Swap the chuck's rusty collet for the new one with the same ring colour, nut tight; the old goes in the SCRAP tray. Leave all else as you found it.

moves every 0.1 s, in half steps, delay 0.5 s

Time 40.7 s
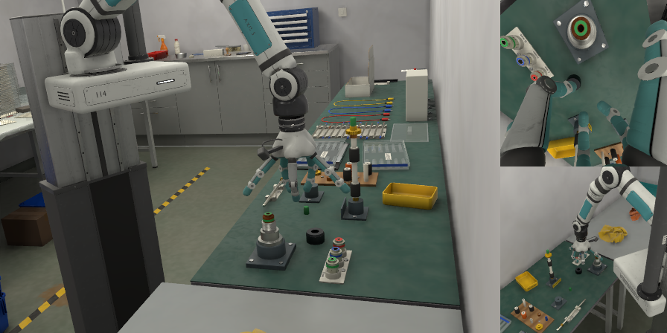C518 R513609523501600500519500598046t500468647i613464629m518525647r482525647l388464629e462462547

R483544484t500500501i500501500m500500501r500500501l499500499
R493540497t500501500i500500499m499499500r501499500l499500500
R496530501t500497501i502499498m501502501r499502501l498499498
R498516500
hold
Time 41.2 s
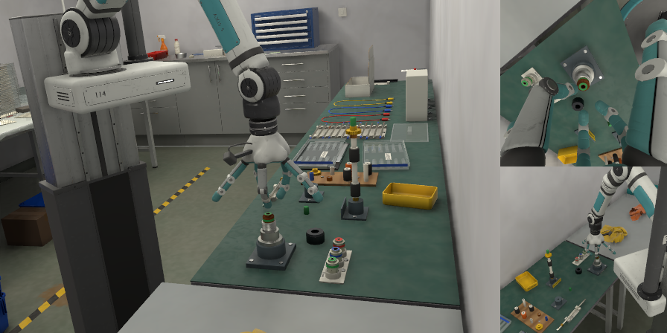C518 R497608507501600501524499597039t500473646i613463629m516522646r484522646l389464630e453457538

Ri504499496
Rt500501500i505499495m499499500r500499500
Rt500504500m497497500r502496500
Rt500508500m495494500r504494500
Rt500510500m494492500r506492500
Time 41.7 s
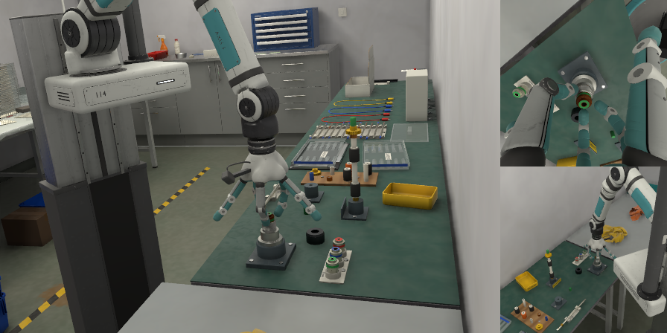C518 R497616506500600501524499597038t500473646i608465634m516522646r485522646l387463629e456464534

Rt500506500m497496500r503496500
Rt500503498i504499497m498497498r502497498l502501502
Rt500507495i501499499m496494495r504495496l505502505
Rt500509494i497501502m495492495r505493495l506502505
Rt500507496i493502505m497495497r504496497l506502505
Rt500506497i494502505m496494497l506502505
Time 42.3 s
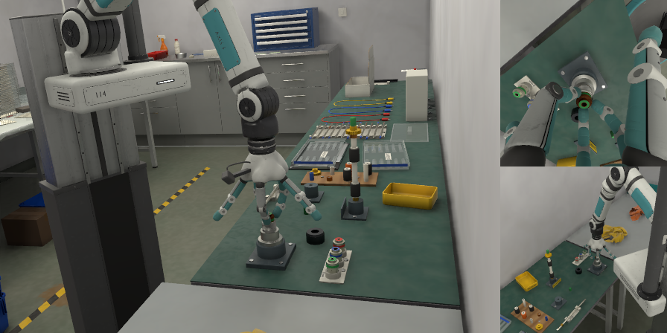C518 R497616506500600500524499597023t500481647i608465633m512516647r488516647l387463629e456464534

Ri494502504l506502505
Ri494502504l506502504
Ri494502504l506502504
R496494501i493502504l505502504
R496482501i493502504l506502504
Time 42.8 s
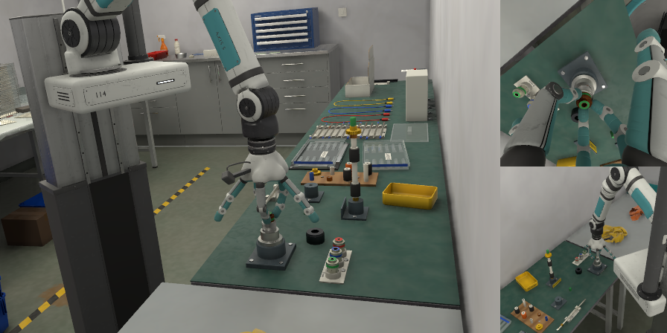C518 R497616506500600500524499597021t500482645i605466636m511516646r489515645l394465635e456464534

R498466500i494502503l504501502
R498448500498500502500i495502502l500500499
R498438500t500507497i496501502r504495498l501500500
R496446501500500500500t500508496m495492496r504494497l503501502
R498460500t500510495m494492495r505493496l505502503
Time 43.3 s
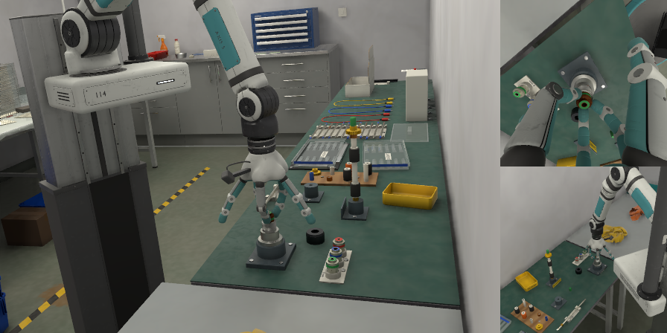C518 R496616506500600500524499597021t500481645i596469642m511516646r489515645l401468641e456464534

R498478498m494491495
Rr506494496l501500500
Rl501500500
hold
Rl502501501
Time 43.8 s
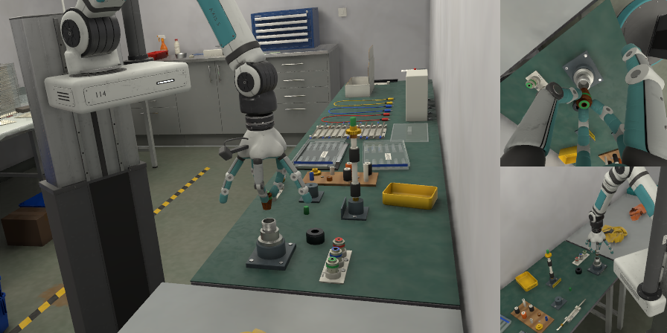C518 R496603506500600500524500597021t500482645i589471645m511515646r489514646l406470643e451455538

hold
B498503500
B494510500
B488521500
B483530500
B479536500
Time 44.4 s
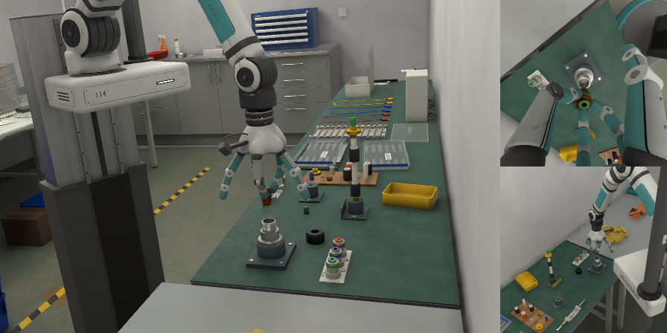C518 R496601506500600500524500597021t500482645i589471645m511515646r489514646l410471645e450453539

B479537500
B481534499
B485526500
B490517500
hold
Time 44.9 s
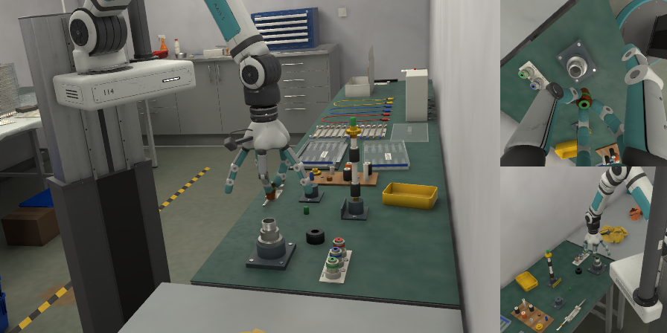C518 R500601517500600500524500597021t500482645i589471645m511515646r489514646l411471645e452453547

hold
hold
hold
hold
hold
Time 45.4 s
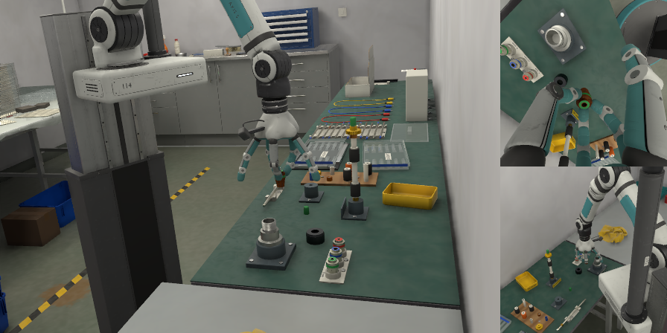C518 R506601533500600500524500597021t500482645i589471645m511515646r489514646l411471645e459454565

hold
hold
R500494500
R513480504497504496500
R530460509494508491500
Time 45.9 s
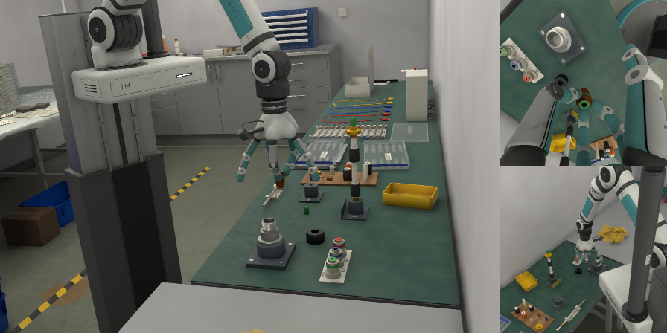C518 R505601532500600500524500597021t500482645i589471645m511515646r489514646l411471645e459454565

R547440515494512485500
R558428519491518479500
R560426519490522475500
R558430519492524473500
R558436519496524472500
